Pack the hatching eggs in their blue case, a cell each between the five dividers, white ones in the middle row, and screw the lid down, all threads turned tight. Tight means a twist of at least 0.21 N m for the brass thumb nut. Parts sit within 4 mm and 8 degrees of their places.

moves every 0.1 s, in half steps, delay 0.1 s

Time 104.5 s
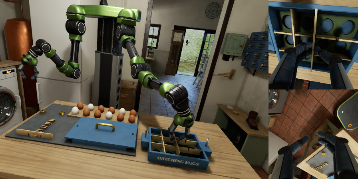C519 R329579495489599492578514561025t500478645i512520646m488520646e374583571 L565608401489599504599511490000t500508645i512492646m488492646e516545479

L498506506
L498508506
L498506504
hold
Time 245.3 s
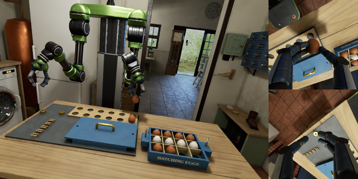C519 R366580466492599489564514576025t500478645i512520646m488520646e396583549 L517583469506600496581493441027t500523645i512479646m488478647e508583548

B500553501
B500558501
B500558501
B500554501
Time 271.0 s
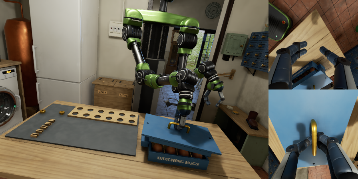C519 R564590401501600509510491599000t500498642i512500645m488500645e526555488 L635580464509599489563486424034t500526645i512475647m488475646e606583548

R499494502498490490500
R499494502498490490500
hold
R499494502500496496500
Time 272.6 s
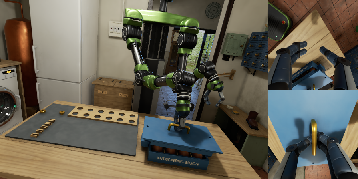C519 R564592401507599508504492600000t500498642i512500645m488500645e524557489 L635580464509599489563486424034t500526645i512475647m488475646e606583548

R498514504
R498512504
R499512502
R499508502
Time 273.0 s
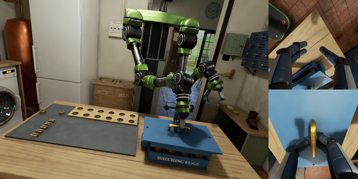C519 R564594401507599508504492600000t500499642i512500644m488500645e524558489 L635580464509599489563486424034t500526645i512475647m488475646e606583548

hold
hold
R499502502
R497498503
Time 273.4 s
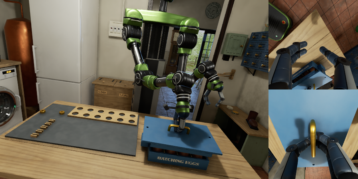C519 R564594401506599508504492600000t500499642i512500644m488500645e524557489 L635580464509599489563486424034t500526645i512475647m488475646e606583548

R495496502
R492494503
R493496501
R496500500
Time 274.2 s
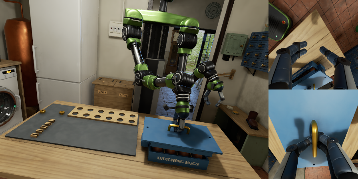C519 R564594400507599508504492600000t500499642i512500644m488500645e524557489 L635580464509599489563486424034t500526645i512475647m488475646e606583548

R505504504
R506504507
R503504508
R500504511
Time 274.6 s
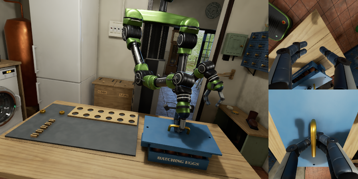C519 R565594401506599508504492600000t500499642i512499644m488500645e524557489 L635580464509599489563486424034t500526645i512475647m488475646e606583548

R498504510
R496504509
R495504507
R491504505
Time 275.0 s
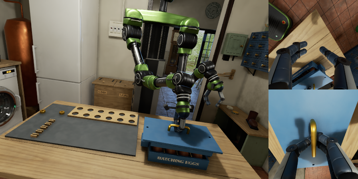C519 R565594401507599508504492600000t500499642i512498643m488500645e524558490 L635580464509599489563486424034t500526645i512475647m488475646e606583548

R490504502
R492504499
R496504498
R500504500
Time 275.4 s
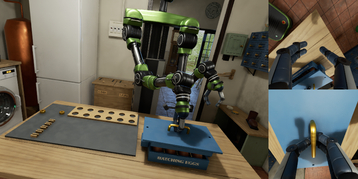C519 R564594401507599508503492600000t500499642i512498643m488500645e523558490 L635580464509599489563486424034t500526645i512475647m488475646e606583548

R500506500
R500508500
hold
R499508502
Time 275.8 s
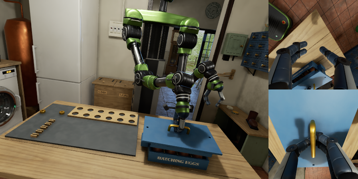C519 R564594401506599508504492600000t500499642i512498643m488500645e524558489 L635580464509599489563486424034t500526645i512475647m488475646e606583548

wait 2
R498500504
R498490504
R499480502
R499472502
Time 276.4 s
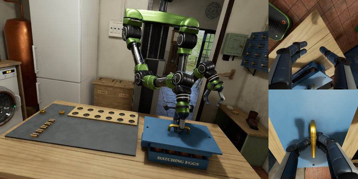C519 R564594401506599508504492600000t500499642i512498644m488500645e524558489 L635580464509599489563486424034t500526645i512475647m488475646e606583548

hold
R498482504
R498486504
R499490502
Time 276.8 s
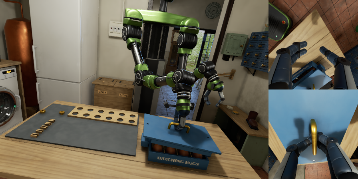C519 R564591401507599508504492600000t500499642i512498644m488500645e524557489 L635580464509599489563486424034t500526645i512475647m488475646e606583548

hold
hold
hold
R497472501
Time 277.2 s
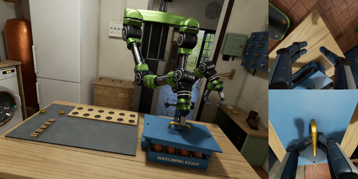C519 R564590401507599508504492600000t500499642i512498644m488500645e524557489 L635580464509599489563486424034t500526645i512475647m488475646e606583548

R498446504
R499412513
R500394530
R504398564
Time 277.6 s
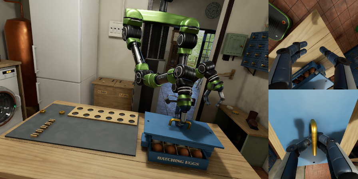C519 R564582402507599508504492600000t500499642i512499644m488500645e525555487 L635580464509599489563486424034t500526645i512475647m488475646e606583548

R508416601501500498500
R513448631
R513476646502500496500
R512504648
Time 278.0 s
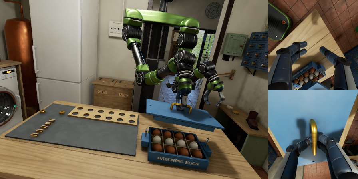C519 R566569418508599507504493600000t500499642i512499644m488500645e526561495 L635580464509599489563486424034t500526645i512475647m488475646e606583548

R510524636
R508544612503500499500
R504560584
R502568553
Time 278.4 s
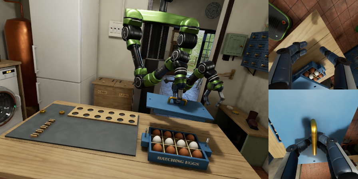C519 R568573439509599507504492600000t500499642i512499644m488500645e523570509 L635580464509599489563486424034t500526645i512475647m488475646e606583548

R499564528
R500542511501500498500
R498522504
hold
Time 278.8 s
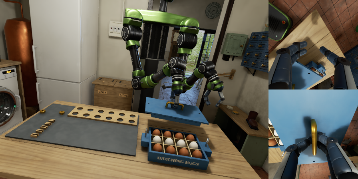C519 R568583443509599508504492600000t500499642i512498644m488500645e520574514 L635580464509599489563486424034t500526645i512475647m488475646e606583548

hold
R498496504
hold
hold
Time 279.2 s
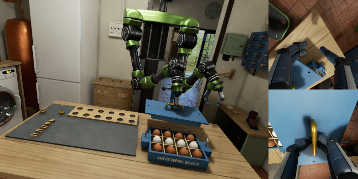C519 R568584443510599508504491600000t500499642i512499644m488500645e520574514 L635580464509599489563486424034t500526645i512475647m488475646e606583548

hold
R498474499
R498452495
R496424474
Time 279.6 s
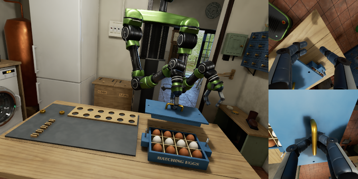C519 R568583443510599508504491600000t500499642i512499644m488500645e520574514 L635580464509599489563486424034t500526645i512475647m488475646e606583548

R492414451
R488424415501498498500
R486446388499498497500
R483472369499498497500
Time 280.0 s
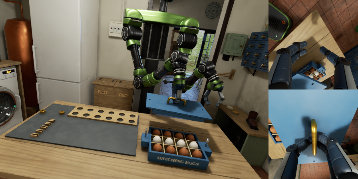C519 R567570434510599508503491600000t500499642i512499644m488500645e525566501 L635580464509599489563486424034t500526645i512475647m488475646e606583548

R482494367499498497500
R483514376500498496500
R483532389
R489550413
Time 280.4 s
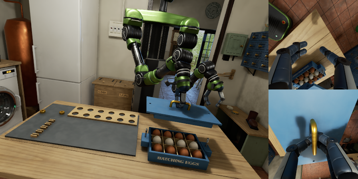C519 R565570412511599509502490600000t500499642i512498644m488500645e524557489 L635580464509599489563486424034t500526645i512475647m488475646e606583548

R492564436497500497500
R494572463
R496572483496500498500
R497568497
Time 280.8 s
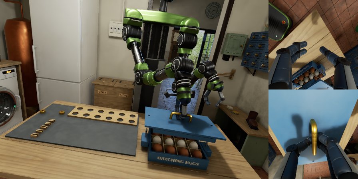C519 R564581401513599509501491600000t500499642i512499644m488500645e523556487 L635580464509599489563486424034t500526645i512475647m488475646e606583548

R497558501
R499538502
R498520504
R499504502
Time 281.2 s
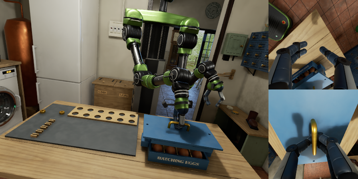C519 R564590401513599508501491600000t500499642i512499644m488500645e522558489 L635580464509599489563486424034t500526645i512475647m488475646e606583548

hold
hold
hold
hold
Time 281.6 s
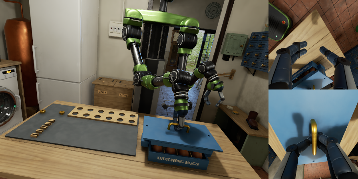C519 R564591401513599508501492600000t500499642i512499644m488500645e522558489 L635580464509599489563486424034t500526645i512475647m488475646e606583548

R498498504
R500502504
R500508504500498500500
R500512504
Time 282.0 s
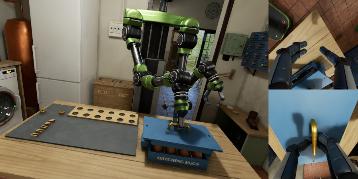C519 R564592401513599508501492600000t500499642i512499644m488500645e522559490 L635580464509599489563486424034t500526645i512475647m488475646e606583548

R499516502
R499516502
R499512502
hold
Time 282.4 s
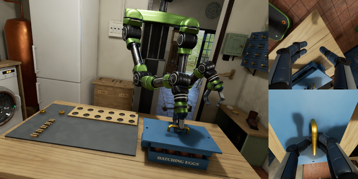C519 R564595401513599508500492600000t500499642i512499644m488500645e521559490 L635580464509599489563486424034t500526645i512475647m488475646e606583548

hold
hold
hold
R497504503
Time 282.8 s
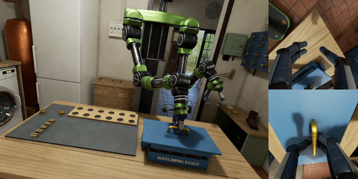C519 R564596401513599508500492600000t500499642i512499644m488500645e521559490 L635580464509599489563486424034t500526645i512475647m488475646e606583548

R497514503
R497524503
R499524502
R499516502
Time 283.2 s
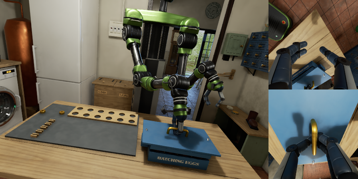C519 R564599401512599508500492600000t500499642i512499644m488500645e521560491 L635580464509599489563486424034t500526645i512475647m488475646e606583548

hold
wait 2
R499502502t500508496i500495497m500494496
R499504502t500495502i500505501m500504501
Rt500486503i500514502m500512502
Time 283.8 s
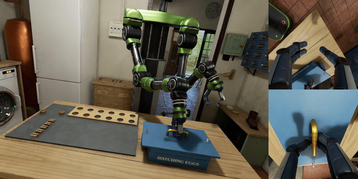C519 R564600401513599508500492600000t500498642i512499644m488501645e521560491 L635580464509599489563486424034t500526645i512475647m488475646e606583548

Rt500480503i500516502m500516501
Rt500478503i500528503m500521501
Rt500474501i500526501m500520500
R497504501t500475500i500517500
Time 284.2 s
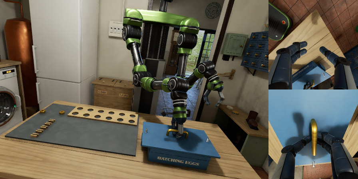C519 R564600401513599508500492600013t500485644i512515646m488516646e521560491 L635580464509599489563486424034t500526645i512475647m488475646e606583548

R497502501t500477500i500506500m500508500
R497486501t500483500
R497466501t500488501
R497448501t500496501
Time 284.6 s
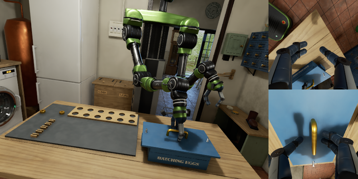C519 R564599401513599508500492600054t500459644i512531647m488529646e521560491 L635580464509599489563486424034t500526645i512475647m488475646e606583548

R497442503t500509501
R498458504t500512501
Rt500511500
hold
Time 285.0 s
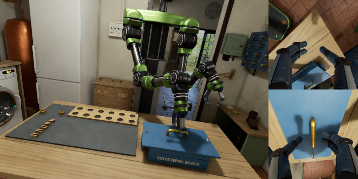C519 R564591401513599508501492600048t500465645i512530647m488529646e522559490 L635580464509599489563486424034t500526645i512475647m488475646e606583548

hold
Rt500501500
hold
B500498499
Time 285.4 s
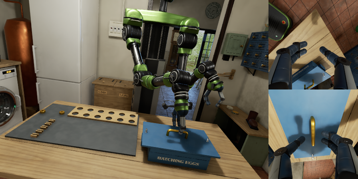C519 R564591401513599508500492600044t500469645i512530647m488529646e522558489 L635580464509599489563486424034t500526645i512475647m488475646e606583548

B500491494
B500480487
R491498501 B500469480
B499459473
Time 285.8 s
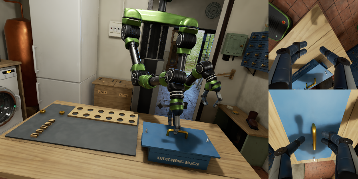C519 R551591400512599508504492600044t500469645i512530647m488529646e511559490 L625580460508599489560486422034t500526645i512475647m488475646e598583546

B499451467
B498444463
B498439460
B497435457
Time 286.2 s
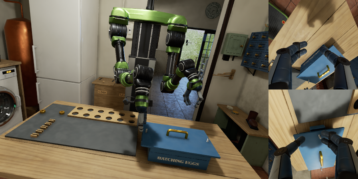C519 R508591399514599506515492599044t500469645i512530647m488529646e479559493 L588580451507599488552486415034t500526645i512475647m488475646e571583539

B497433455
B497432454
B498433455
B498436457
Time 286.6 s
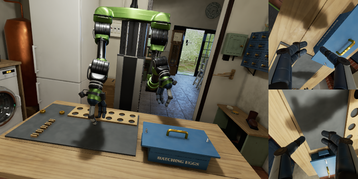C519 R456591405514599504528492596044t500469645i512530647m488529646e440559502 L542580446506599487540486409034t500526645i512475647m488475646e537583535

B498441460
B498447465
B499455470
B500464475
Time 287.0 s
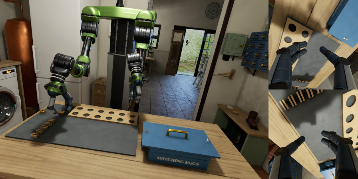C519 R415591415515599503538492592044t500469645i512530647m488529646e410559513 L504580446505599487530486406034t500526645i512475647m488475646e510583535

B500473482
B500483489
hold
hold
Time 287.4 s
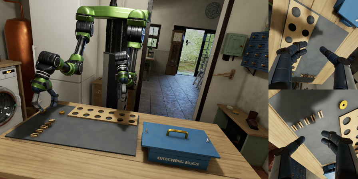C519 R401591419515599502541492591044t500469645i512530647m488529646e399558517 L491580447504599486526486404034t500526645i512475647m488475646e501583536

hold
R502498502
hold
hold
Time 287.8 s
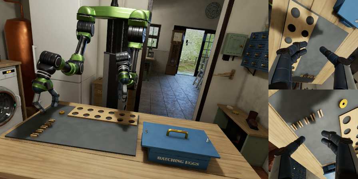C519 R402591419515599502541492591044t500469645i512530647m488529646e400558517 L493580447504599486526486404034t500526645i512475647m488475646e501583536

hold
hold
hold
R487496522498504502500 L478502505t500505500i500495500m500495500
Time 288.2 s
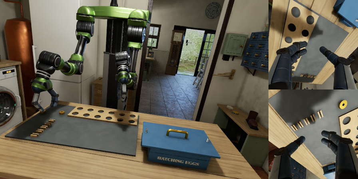C519 R402591419515599502541492591044t500469645i512530647m488529646e400558517 L492580447504599486526486404034t500526645i512475647m488475646e501583536

R469492547498508504500 L452508507502502500500
R444488580496514506500 L416514512504502502500
R427484604494520508500 L388518515506504502500i500498500
R414482625494524510500 L364522518508504502500
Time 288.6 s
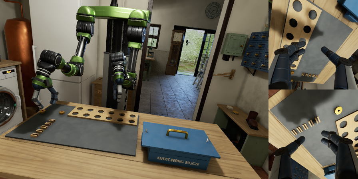C519 R395589429512599499548495588044t500469645i512530647m488529646e398565526 L482582448503599488525488404043t500531646i512471647m488470646e499583535

R408480635494524510500 L352524518508504502500
R404480641496526512500 L347526520508504504500
R404480641496526512500 L344526519508504504500
R402480643496526512500 L345528521508504504500
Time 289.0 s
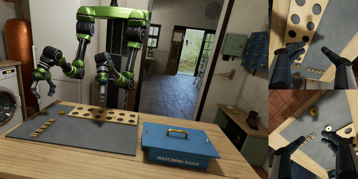C519 R379586451505600494560502580044t500469645i512530647m488529646e395575543 L457587451502600493523492403044t500531646i512471647m488470646e492581530

R402480643496526512500 L345528521508504504500
R402480643498526514500 L345528521508504504500
R404480641498526514500 L345526521508504504500
R408480635498524514500 L346526518508504504500
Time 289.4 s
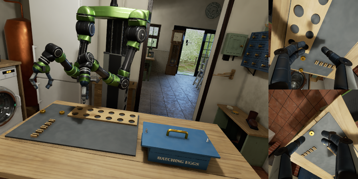C519 R365583472498600491569507572044t500469645i512530647m488529646e393580555 L434591454501600497521497402044t500531646i512471647m488470646e484579526

R416480625498522512500 L350528518508504504500
R431484604500518510500 L364536516508504504500
R448488580500514508500 L384544515506504504500
R469492549502510506500 L422552510
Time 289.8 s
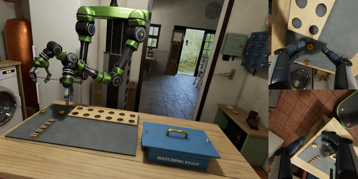C519 R350580492491599491577513562044t500469645i512530647m488529646e394583570 L407597457500600502519502402044t500531646i512471647m488470646e469573520

L458552505502502502500
L486538502
L498520500
L502506502500500502500
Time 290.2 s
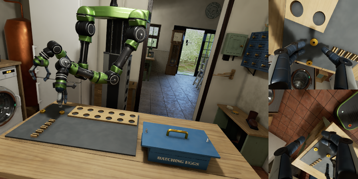C519 R348580495489599492579514560044t500469645i512530647m488529646e394583571 L401605458500600503518503402044t500531646i512471647m488470646e467572520

hold
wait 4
L504500500
hold
hold
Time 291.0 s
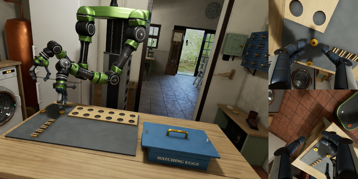C519 R348580495489599492579514560044t500469645i512530647m488529646e394583571 L402605457499600503518503402044t500531646i512471647m488470646e467572521

hold
L500518498
L500536496
L500550496
L500550498
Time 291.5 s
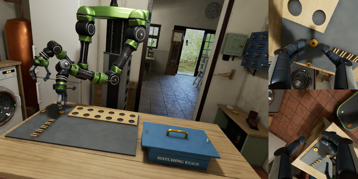C519 R348580495489599492579514560044t500469645i512530647m488529646e394583571 L401608457500600503518503402044t500531646i512471647m488470646e468573521

L500546500
L502538500
L502526502
hold
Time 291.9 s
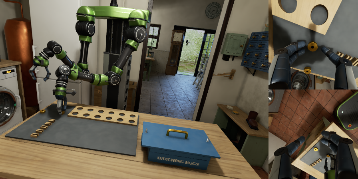C519 R348580495489599492579514560044t500469645i512530647m488529646e394583571 L401616457500600503518503402044t500531646i512471647m488470646e468573521

hold
hold
hold
L502500500t500491500i500509500m500508500
Lt500497500i500502500m500502500
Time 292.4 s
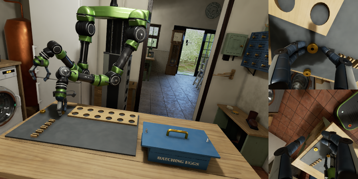C519 R348580495489599492579514560044t500469645i512530647m488529646e394583571 L401617457499600503518503402041t500529646i512472647m488471646e468573521

Lt500488497i500510498m500509498
Lt500495500i500506500m500505500
Li500505500
Lt500498501i500503500m500503501
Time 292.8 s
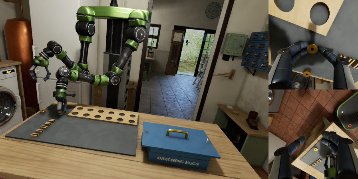C519 R348580495489599492579514560044t500469645i512530647m488529646e394583571 L401617457499600503518503402025t500521645i512479647m488478646e468573521

Lm500501500
Lt500490496i500509497m500507497
Lt500487494i500511496m500510496
L502496502t500487495i500511496
L502474502i500512497m500510498
